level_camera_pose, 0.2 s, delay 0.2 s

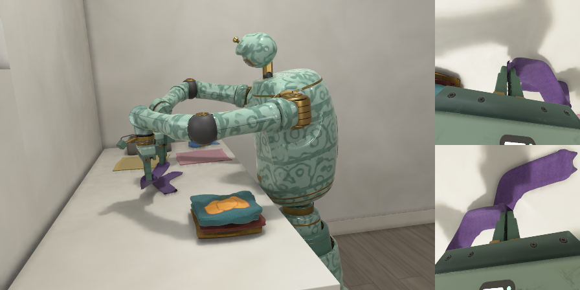R -247 376 1470, -5 100 -5, 55 7 83, 3. L -268 376 1256, -2 100 4, -36 -5 93, 4. Base. Camera 1282, -1 22 98, 100 6 0
R438594617495600495555507583003 L433594564498600504464495593004 B500500500

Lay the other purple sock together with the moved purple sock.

R437594636496600495551506586000 L434594582498600504459495591006
